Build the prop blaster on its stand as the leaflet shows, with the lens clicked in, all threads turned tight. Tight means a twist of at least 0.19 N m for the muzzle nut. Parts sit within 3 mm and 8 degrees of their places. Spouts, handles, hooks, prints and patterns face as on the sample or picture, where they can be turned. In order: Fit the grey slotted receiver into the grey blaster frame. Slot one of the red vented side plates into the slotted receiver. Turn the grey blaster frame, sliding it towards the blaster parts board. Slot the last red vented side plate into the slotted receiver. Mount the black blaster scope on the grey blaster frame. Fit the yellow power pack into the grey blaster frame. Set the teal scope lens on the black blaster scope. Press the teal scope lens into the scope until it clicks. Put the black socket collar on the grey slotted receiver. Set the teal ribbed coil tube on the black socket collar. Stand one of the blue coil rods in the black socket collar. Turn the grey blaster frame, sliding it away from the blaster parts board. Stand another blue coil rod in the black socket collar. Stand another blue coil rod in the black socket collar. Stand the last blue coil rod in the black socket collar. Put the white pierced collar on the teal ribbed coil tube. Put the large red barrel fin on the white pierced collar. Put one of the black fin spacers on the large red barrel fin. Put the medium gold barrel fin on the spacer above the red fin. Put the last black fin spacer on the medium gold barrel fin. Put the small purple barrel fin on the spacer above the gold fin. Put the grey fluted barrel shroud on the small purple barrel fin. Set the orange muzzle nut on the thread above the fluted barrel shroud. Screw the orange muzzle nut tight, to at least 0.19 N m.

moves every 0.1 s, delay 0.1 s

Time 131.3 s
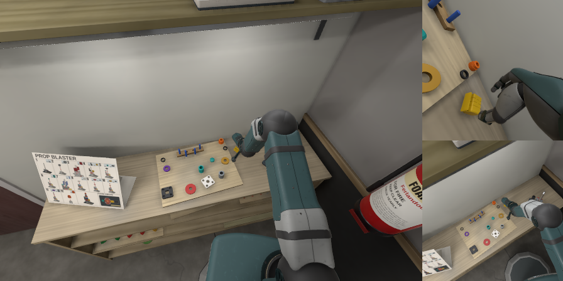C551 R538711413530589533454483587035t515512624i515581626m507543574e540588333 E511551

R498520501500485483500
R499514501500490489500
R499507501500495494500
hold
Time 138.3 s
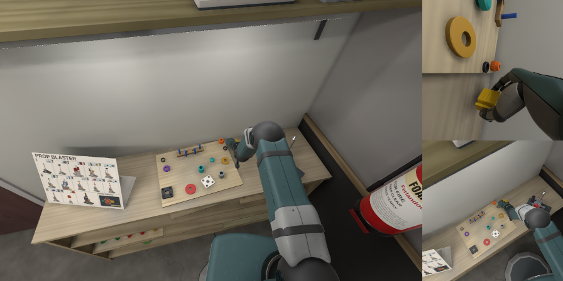C551 R536719420549568555424501565026t515518624i515574625m507545563e537601335 E511551

R500500499
hold
hold
hold
R500503500499500500500
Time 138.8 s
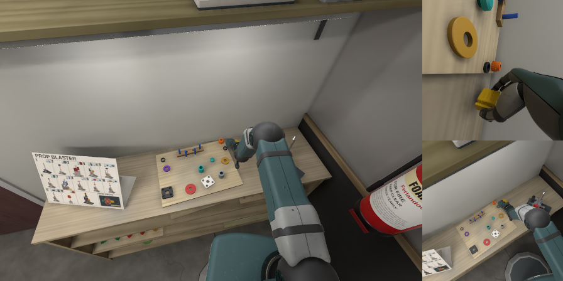C551 R536720420548568555424500566026t515518624i515574625m507545563e537602335 E511551

R500506500498500500500
R500507500
R500505500
R500503500
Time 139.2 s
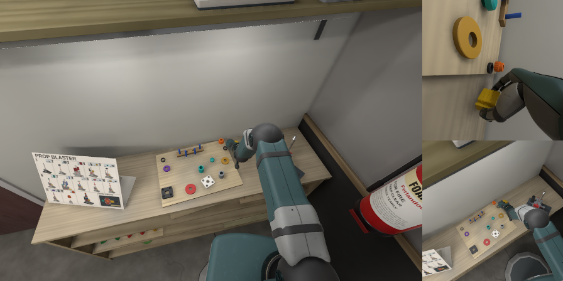C551 R536722420549569554424502566026t515518624i515574625m507545563e537603336 E511551

R500502500
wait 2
Rt502509499i501492499
Rt501500500i500499500
Rt500498500i500502500
Rt500496500i500504500
Rt500492500i500509500m500499503
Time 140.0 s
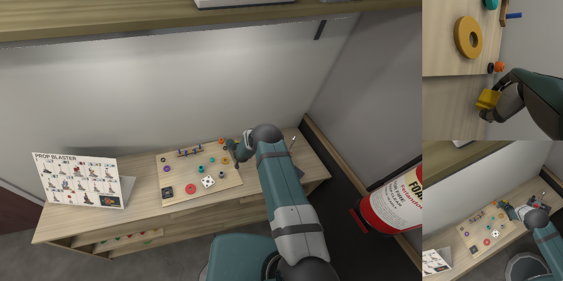C551 R536722420548569554424501566029t514516624i515575625m507545563e537604336 E511551

Rt501494500m500500506
Rt501497500i500504500m500499507
Rm500500506
Rm500500505
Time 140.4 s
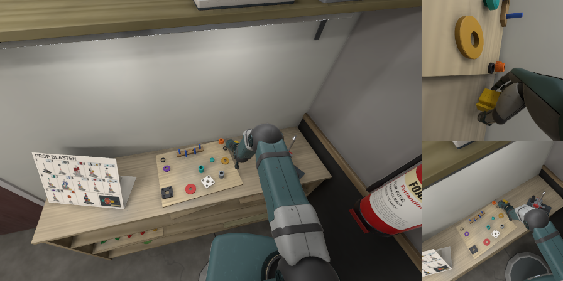C551 R536723420549569554424502566039t515510624i515583625m507544568e537604336 E511551

hold
R500497500m500500502
R500491500
R500484500
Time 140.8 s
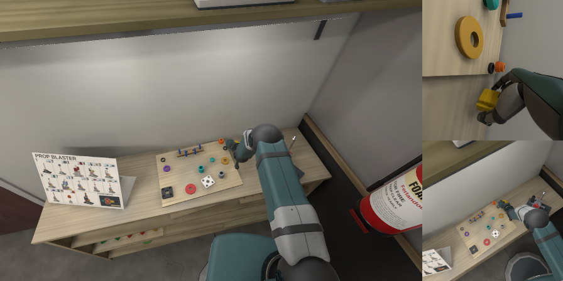C551 R536722420549569554424502566039t515510624i515583625m507544573e537604336 E511551

R500477500
R501477500
R501481500
R501489500
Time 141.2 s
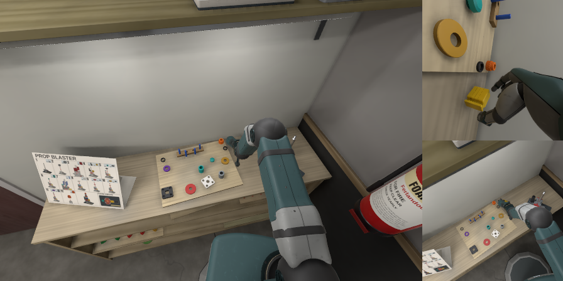C551 R536714420548569554424502566039t515510624i515583625m507544574e537596335 E511551

hold
R500499500
hold
hold
hold
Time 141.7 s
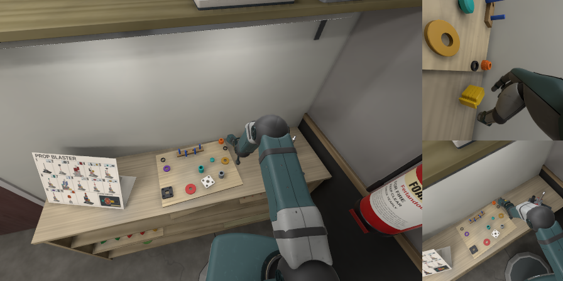C551 R536711420549569554424502566039t515510624i515583625m507544574e537594334 E511551

R501499501498504506500t500505500i500495500
R501498502497509512500
R501496504496516520500i500495500
R501495505494522527500t500504500i500495500
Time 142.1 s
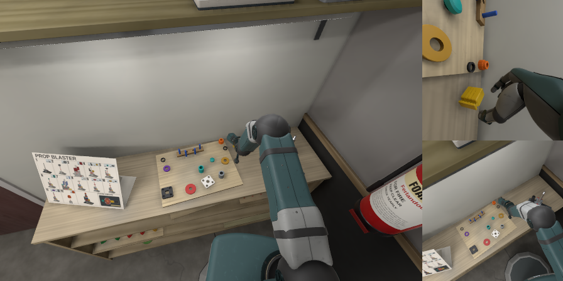C551 R536711421545576548431495572033t515514624i515579625m507544574e538593334 E511551

R503494505493526532500
R504495504493529533500t500504500
R504498503493530534500t500507499i501492499
R504499503494531533500t500502500i500499500
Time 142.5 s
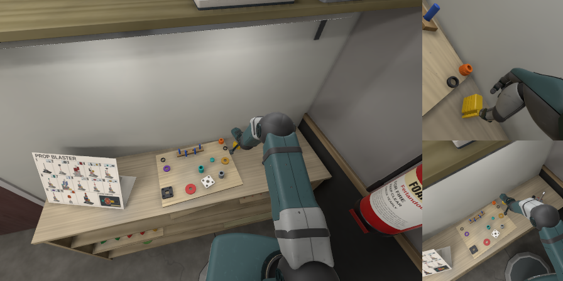C551 R536709422518595527471480593026t515518624i515575625m507544574e540591333 E511551

R505500502495531532500i500502500
R506502501495531531500
R505503501495530530500
R505502500495527526500
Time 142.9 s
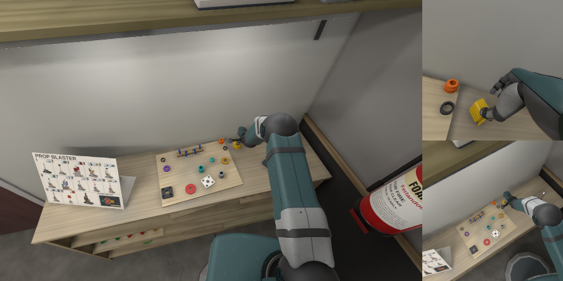C551 R537710422482597519524486596025t515519624i515575625m507544574e543591334 E511551

R504501500497520519500
R503501500498514513500
R502501500499507507500
hold
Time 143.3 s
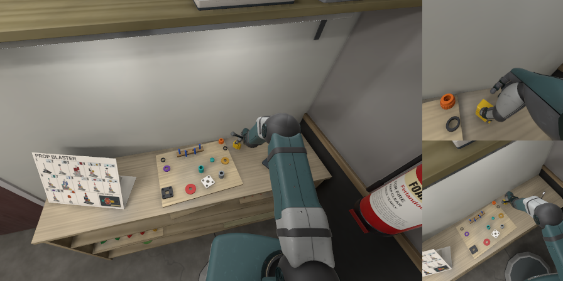C551 R537710422463590522551500586025t515519624i515575625m507544574e544592334 E511551

R500500500500500500500
hold
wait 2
R500505499
R500510498500499499500
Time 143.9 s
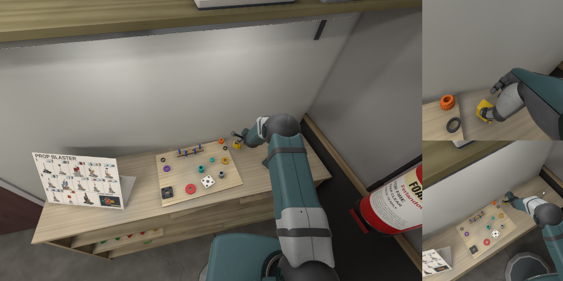C551 R537711422462590522551500586025t515519624i515575625m507544574e545592334 E511551

R499515498
R499517498499499499500
R500515499
R500510500500500500500
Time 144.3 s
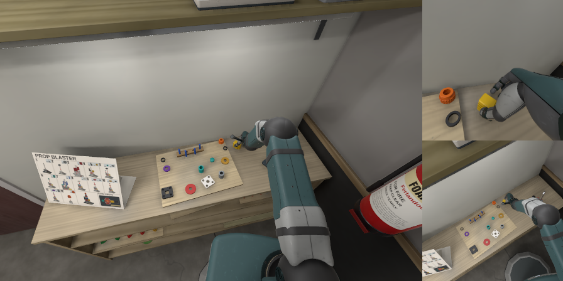C551 R537717422463591521550500587025t515519624i515575625m507544574e544597335 E511551

R500505500
hold
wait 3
Rt500505500i500495500
hold
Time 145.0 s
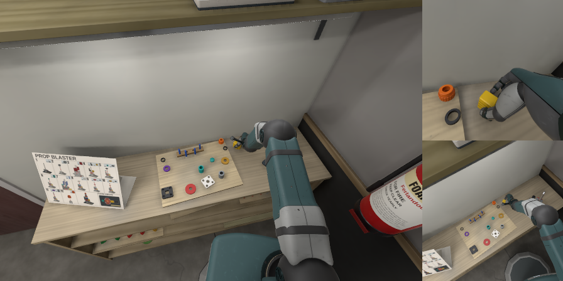C551 R537719422463590521550500587025t515519624i515575625m507544574e544599335 E511551

R501500500t500505500i500495500
Rt500504500i500495500
Rt500504500i500495500
Rt500504500i500495500
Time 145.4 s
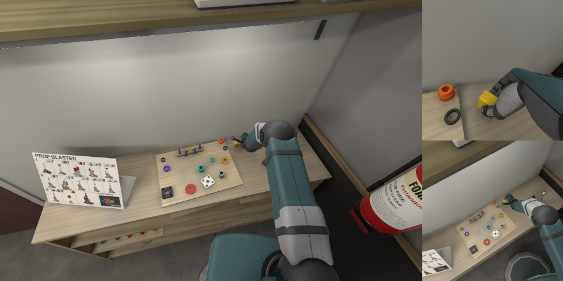C551 R537719422463590521550500587017t515525624i515569625m507544574e544599335 E511551

Rt500500499i500499500
Rt500504499i500496499
Rt500508498i501492498m500500497
Rt501509498i501491498
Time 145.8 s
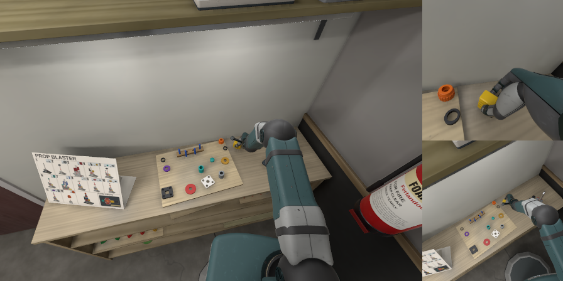C551 R537719422463590521550500587014t515526624i515566626m507544574e544599335 E511551

Rt501509498m500500497
Rt501509498m500500497
Rm500500497
Rm500500497
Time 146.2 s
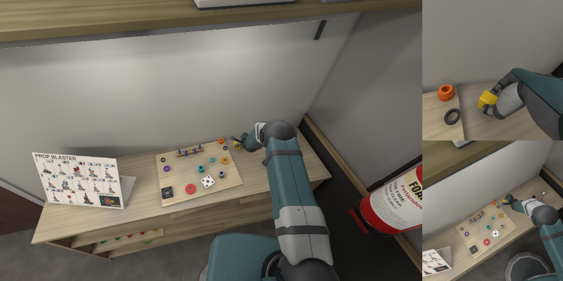C551 R537719422463590521550500587013t515527624i515565625m507544570e544599335 E511551

hold
Rm500500497
hold
R500500500501502501500m500500497
R500501499503505504500
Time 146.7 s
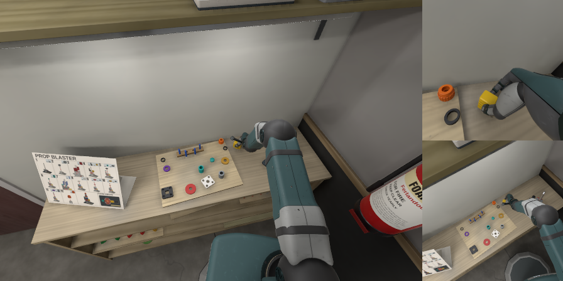C551 R537719422463590521550500587013t515527624i515565625m507544565e544599335 E511551

R501502498505508508500
R502502498508511511500m500501499
R502503497510513514500
R502503497512512515500
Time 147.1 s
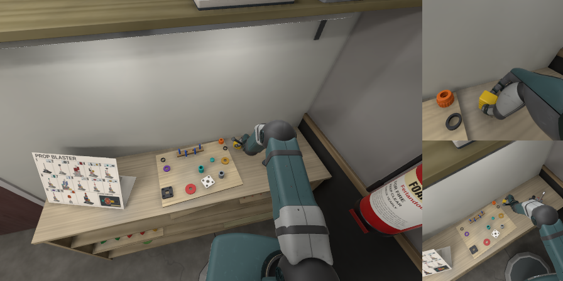C551 R537719421457584532559500581013t515527624i515565625m507544563e545601336 E511551

R502503497511510513500
R501503498509507510500
R501502499506504506500
R500501499503502503500
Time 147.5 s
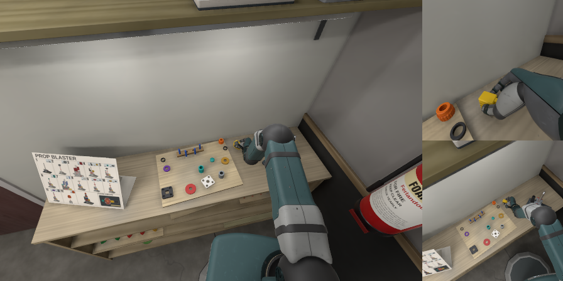C551 R537720421449569551570500571013t515527624i515566625m507545563e545605336 E511551

hold
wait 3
Rt500504499i500496499
R500499500t499500500i500499500
Rt500498500i500502500
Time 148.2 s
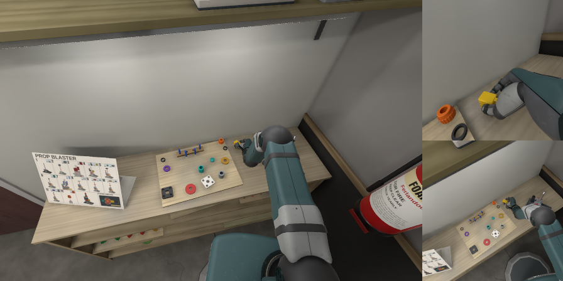C551 R537720421448566554572500570014t515527624i515566625m507545563e545606336 E511551

R500499501t500496500i500504500
Rt500496500i500504500
hold
Rt500499500i500502500m500499505
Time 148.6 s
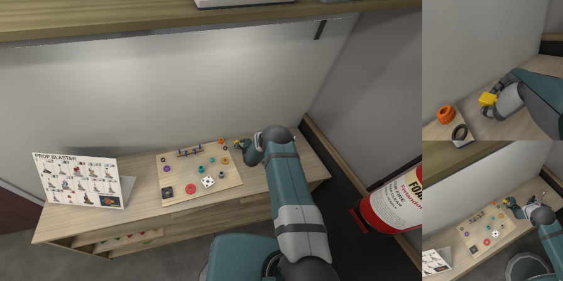C551 R537719421448566554572500570020t515523624i515570626m507545563e545606336 E511551

Rm500498507
R500499500t500495500i500506500m499499507
R500493500499498497500t500488500i500512500m499500506
R499486500499495493500
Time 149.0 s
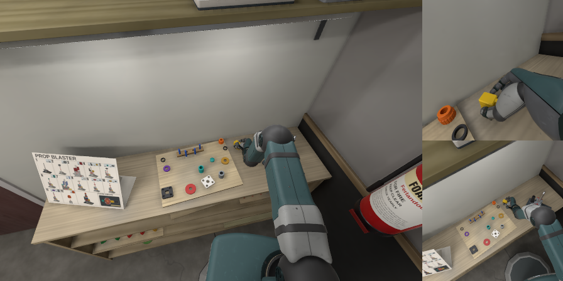C551 R537719421448567553571500570024t515520624i515575626m506543570e545606336 E511551

R497479500498490486500
R496476501497486479500m500500501
R496480502496480472500m500500501
R496487501496476468500
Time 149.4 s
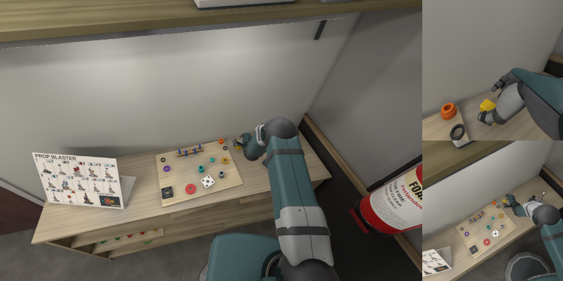C551 R537711421458580543557486581038t515511624i515583626m506543573e545597335 E511551

R496493501496474466500
R496497501495473466500
R496500501496473467500
R496501501496473468500
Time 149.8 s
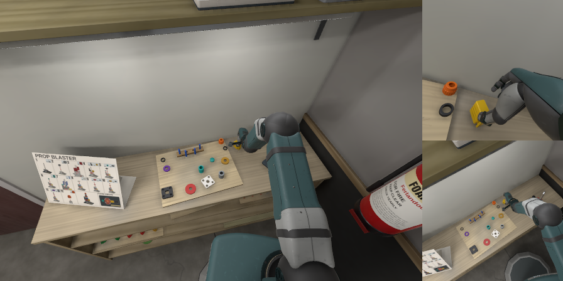C551 R537709421490596527512475596038t515510624i515583626m506543574e543591334 E511551

R496502500496472468500
R496502500497471469500
R496503499497473472500
R497503499498476475500
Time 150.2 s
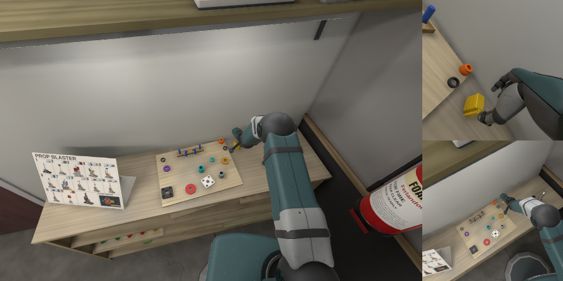C551 R536710421524594525463485592038t515510624i515583626m506543574e541590333 E511551

R498503499498481481500
R498502499499487488500
R499501499499494494500
R500500500
